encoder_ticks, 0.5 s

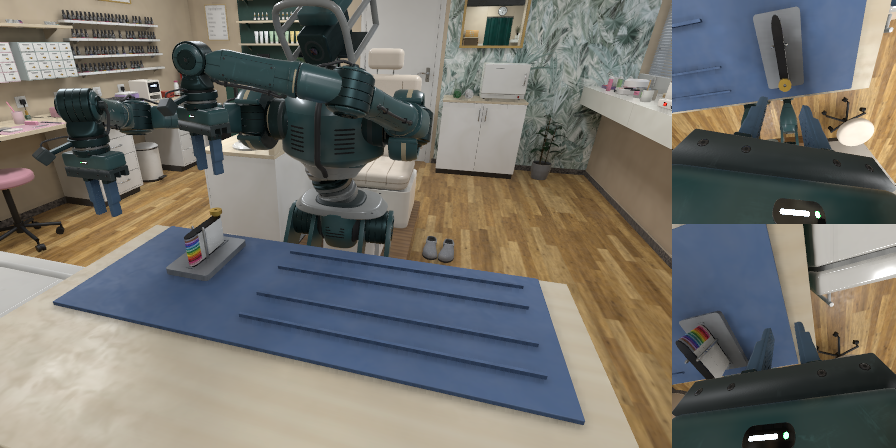R joints 95 57 -81 87 -88 103 -149, 496 -351 128, 0 0 -100, -1 -100 0, 30. L joints 111 -16 -84 61 -72 100 -122, 393 -161 207, 0 0 -100, -37 -93 0, 45. Torso joints 352. Base. Camera 1073 310 442, -87 -25 -43, -27 96 0
3126,2702,1131,3037,1047,3221,348,30,3316,1865,1098,2737,1230,3190,655,45,352,0,0,2048

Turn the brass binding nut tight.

done
